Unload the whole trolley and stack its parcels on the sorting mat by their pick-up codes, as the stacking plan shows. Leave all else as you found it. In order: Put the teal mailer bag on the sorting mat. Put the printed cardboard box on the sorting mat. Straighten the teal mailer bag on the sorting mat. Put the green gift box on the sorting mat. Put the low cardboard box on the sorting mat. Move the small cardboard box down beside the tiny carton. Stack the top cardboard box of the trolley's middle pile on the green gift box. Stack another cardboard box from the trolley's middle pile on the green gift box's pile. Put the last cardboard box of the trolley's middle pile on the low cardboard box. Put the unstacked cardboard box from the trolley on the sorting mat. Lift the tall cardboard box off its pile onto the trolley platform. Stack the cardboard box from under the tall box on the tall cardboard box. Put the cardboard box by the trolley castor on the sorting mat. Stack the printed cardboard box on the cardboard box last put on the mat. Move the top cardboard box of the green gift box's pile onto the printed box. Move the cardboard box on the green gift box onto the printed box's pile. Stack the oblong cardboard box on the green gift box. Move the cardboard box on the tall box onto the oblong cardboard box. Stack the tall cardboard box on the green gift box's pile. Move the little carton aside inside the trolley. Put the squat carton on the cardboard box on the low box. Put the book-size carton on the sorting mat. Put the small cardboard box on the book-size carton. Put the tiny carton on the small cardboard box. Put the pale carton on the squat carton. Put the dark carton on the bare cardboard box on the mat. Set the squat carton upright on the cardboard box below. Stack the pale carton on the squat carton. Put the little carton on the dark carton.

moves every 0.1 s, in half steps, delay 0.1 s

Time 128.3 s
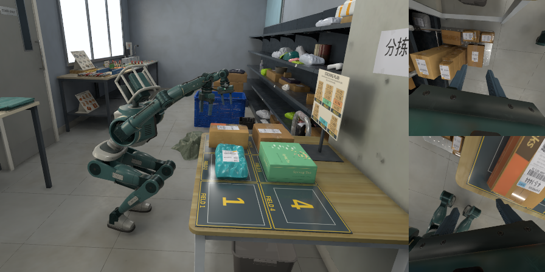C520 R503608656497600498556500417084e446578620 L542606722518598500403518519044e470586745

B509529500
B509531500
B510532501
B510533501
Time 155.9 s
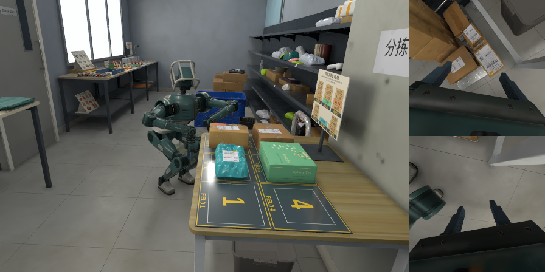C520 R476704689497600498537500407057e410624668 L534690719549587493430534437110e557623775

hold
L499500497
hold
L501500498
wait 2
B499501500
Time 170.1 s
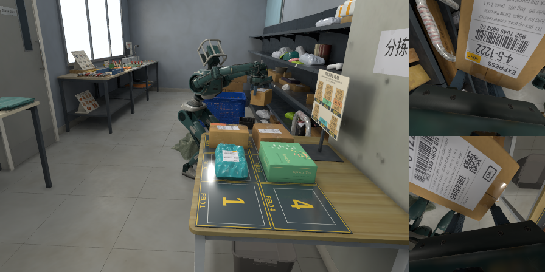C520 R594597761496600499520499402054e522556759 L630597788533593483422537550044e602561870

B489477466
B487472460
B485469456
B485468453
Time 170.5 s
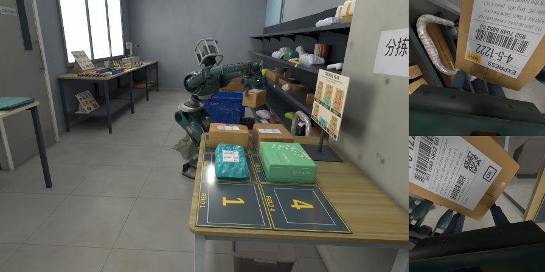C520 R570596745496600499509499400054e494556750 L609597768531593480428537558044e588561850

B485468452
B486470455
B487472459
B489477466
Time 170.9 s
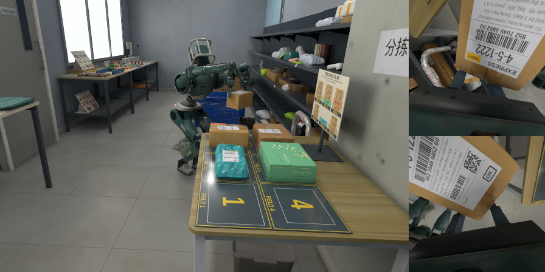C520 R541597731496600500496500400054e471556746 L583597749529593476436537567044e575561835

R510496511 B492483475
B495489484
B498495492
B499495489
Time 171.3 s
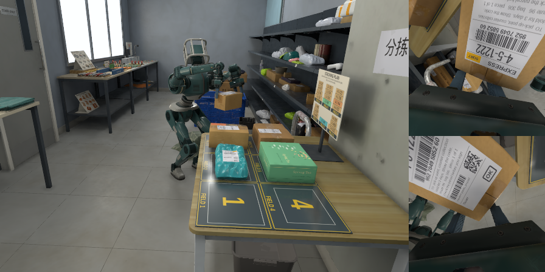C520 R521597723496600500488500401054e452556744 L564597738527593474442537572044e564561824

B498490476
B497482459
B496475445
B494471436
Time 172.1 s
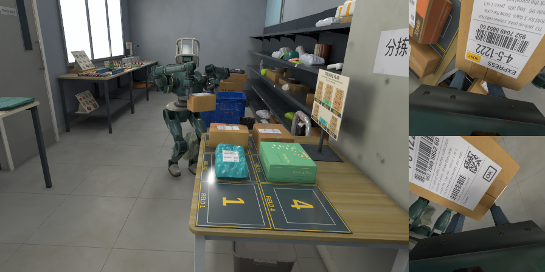C520 R468597709496600501463499407054e408556747 L514597711519593468463537585044e536561795

B498488472
B500495489
B503498499
B508496502
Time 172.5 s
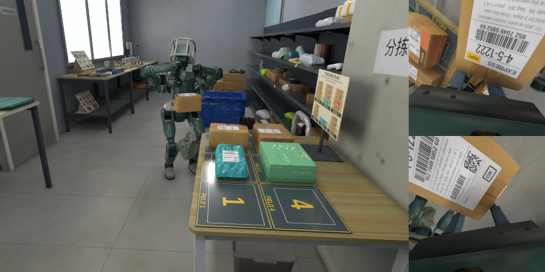C520 R449596707496600501454499411054e392556750 L495597705516593466471537588043e525561786

B513491501
B518487500
B522483500
B527480500
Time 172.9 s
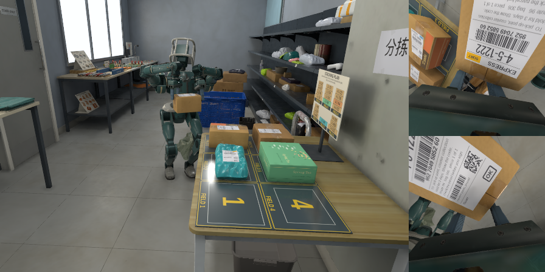C520 R448596700496600501454499411054e390556741 L493597698516593466470537588043e522561778

B531477500
B536474500
B540472500
B543470500
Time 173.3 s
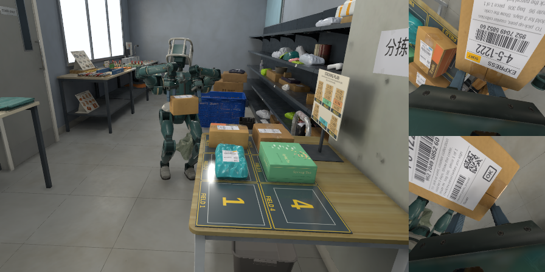C520 R443596682496600501455499411054e385556723 L488597681516593466470537588043e517561760

B545467501
B548465501
B550464500
B552463500
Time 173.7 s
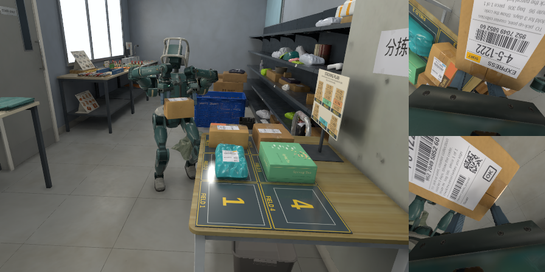C520 R437596662496600501455499411054e379556705 L482597660516593466470537588043e512561742

B553462501
B554462501
B553462500
B554462500
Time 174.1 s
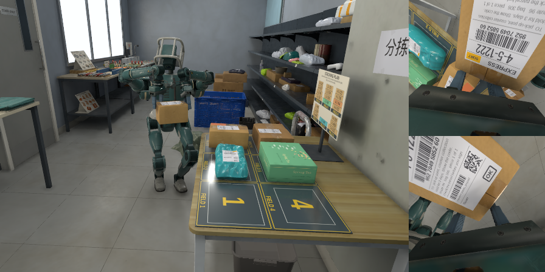C520 R428596631496600501455499411054e370556671 L473597630516593466470537588043e502561708

B553462501
B551463501
B549465500
B547466500
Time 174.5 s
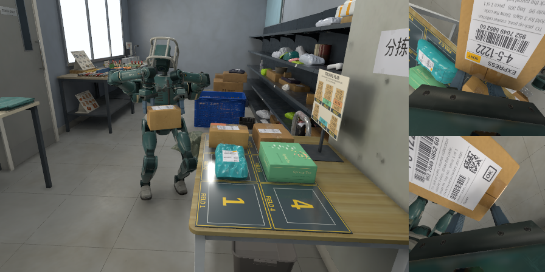C520 R420597604496600501455500411054e362556644 L466597603516593466470537588043e494561681

B545468500
B542470501
B538473501
B534476500
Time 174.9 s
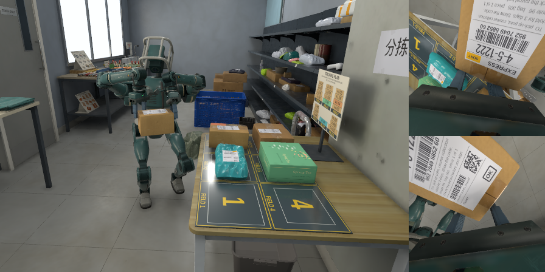C520 R414597581496600502455500411054e356556622 L459597580516593466470537588043e488561659

B530478500
B526481500
B521485500
B516489500
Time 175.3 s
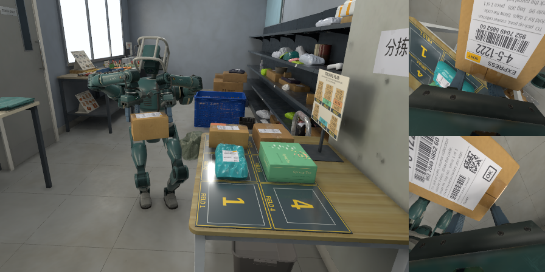C520 R409597566496600502455500411054e352556608 L455597565516593466470537588043e484561646

B511492500
B506495500
hold
hold
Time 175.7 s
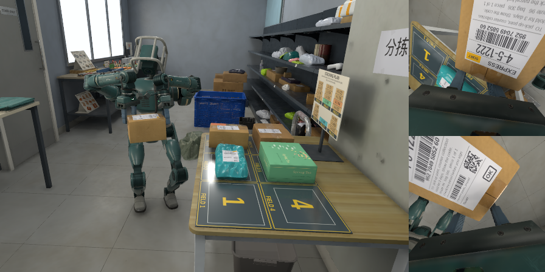C520 R408597561496600502455500411054e350556604 L453597560516593466470537588043e482561642

hold
hold
hold
B501499502
B505497507
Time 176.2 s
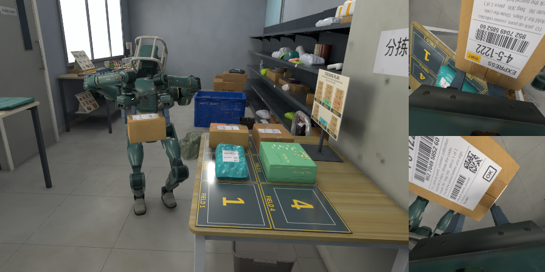C520 R408596561496600501455499411054e351556604 L453597560516593466470537588043e483561642

B511494515
B518490524
B524487532
B530484540
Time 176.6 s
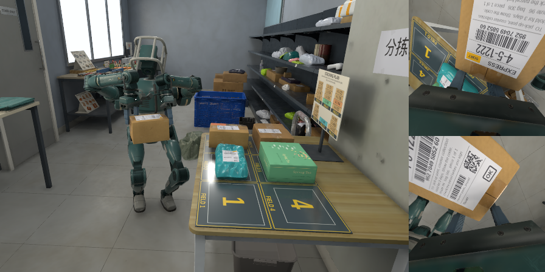C520 R413596557496600501459499409054e354556597 L459597558517593467466537586043e484561640

B535482547
B539480553
B544477560
B548475565
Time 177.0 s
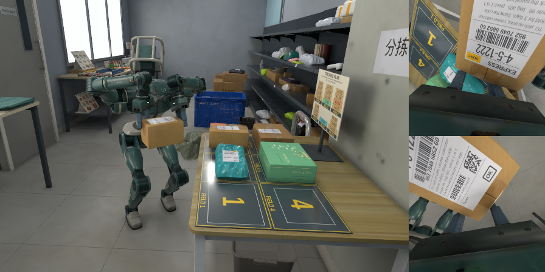C520 R432596542496600501472499404054e368556574 L477597549522593470454537581043e491561635

B552474570
B556473574
B558472577
B560471580
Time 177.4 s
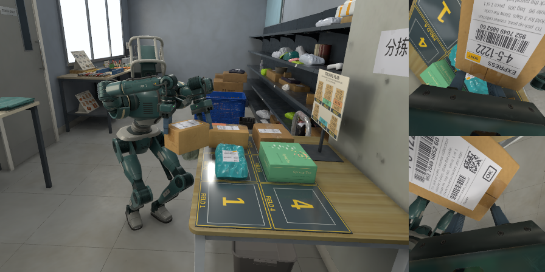C520 R464596525496600500493500400054e394556543 L506597542528593475438537569043e502561628

B561471581
B562470582
B560471581
B560471581
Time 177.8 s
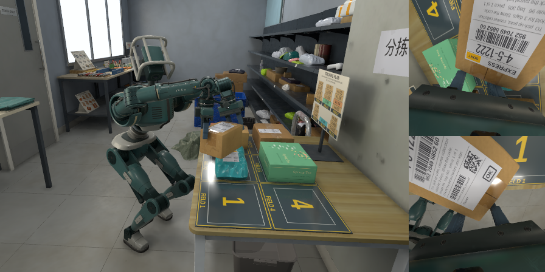C520 R505597515496600499517500402054e433556515 L542597541533593483423537552043e517561624

B558472577
B556472575
B552474570
B549475566
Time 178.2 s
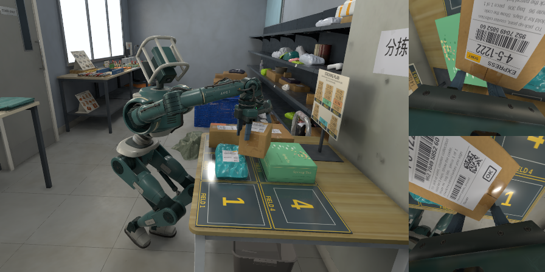C520 R550597515496600498543500410054e486556496 L579597550536593492412537530043e534561624

L490496489 B545477561
B541479555
B535482547
B529484540
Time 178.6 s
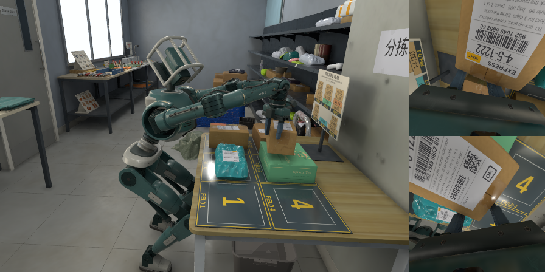C520 R577597521496600497557500418054e512556492 L600597561537593498408537516043e542561626

B524487533
B518490525
B512494517
B505497508
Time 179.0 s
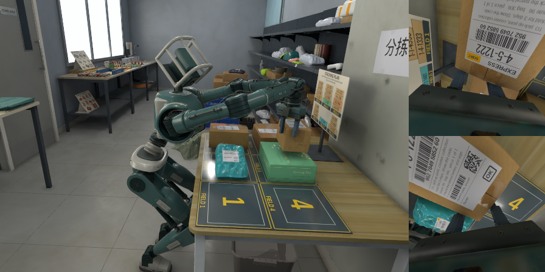C520 R594597528497600497565500424054e532556491 L613597569537593502407537506043e548561628

hold
hold
hold
hold
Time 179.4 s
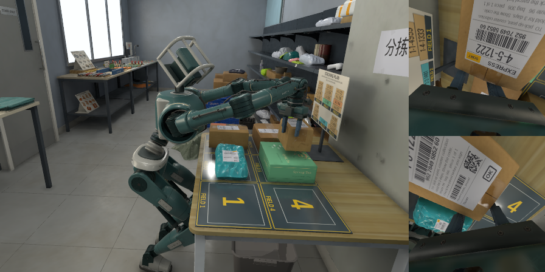C520 R596596529497600497566500425054e534556492 L614597570537593502407537505043e549561628

R500506500500500500500 L498506499500500500500
R499514497 L499514497
R501520498500498500500 L500520496
R499522502500498500505 L495522496500496500500
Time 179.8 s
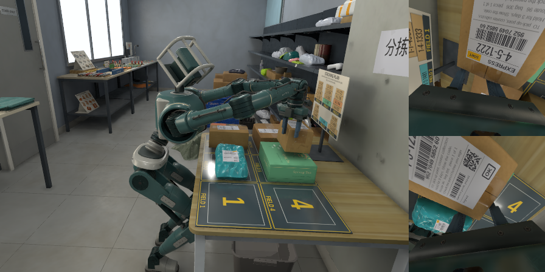C520 R596599528497600497566500425051e534558491 L614599571537593502407537505044e549562629

R498522504 L495524497
R501522503501498498500 L495522496
R500520504501498498505 L498520495
R499516506500498500505 L500520496
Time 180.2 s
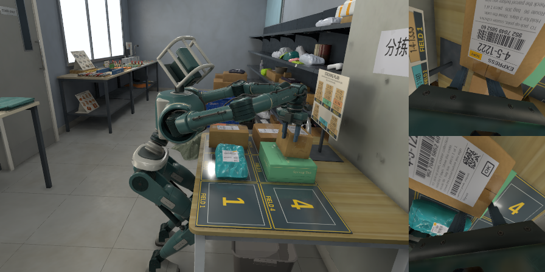C520 R596603528497600496566499425047e535560489 L614603570538593503407537504044e550564630

R501512507502498501505 L498516495
R501510507 L498512495
R501510507502498501500 L498510495
R501510507502498501505
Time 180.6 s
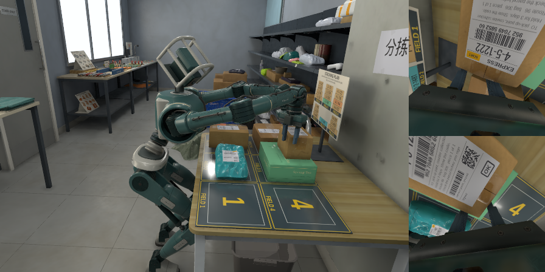C520 R596605528497600497566499425044e535561489 L614606571537593502407537504043e551565630

hold
hold
R496510503499498502524 L501504498
R494510499 L501504503
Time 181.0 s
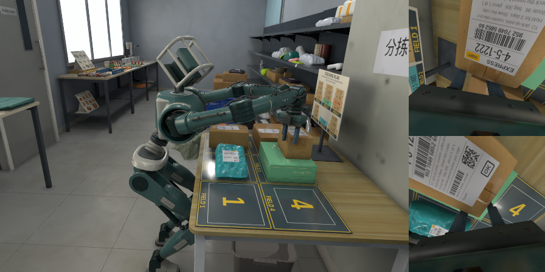C520 R596605527498600497566499425043e534561488 L614606571537593502407537504043e551566630

R489508495 L502504510
R485500484 L501500516
R485498484 L500498518
R490496489 L502496514
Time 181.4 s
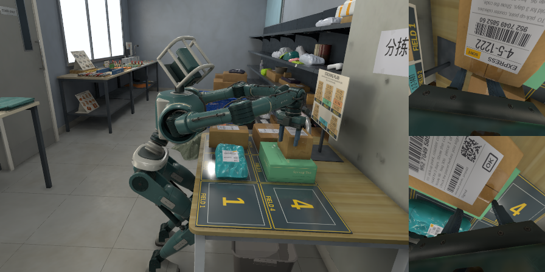C520 R593606526497600497566499425067e533561485 L614607573537593502407537504043e551566633

R494486495 L503486508
R498474499 L498474504
R500464500e497480510 L487464500
R500460500e496480509 L473460500
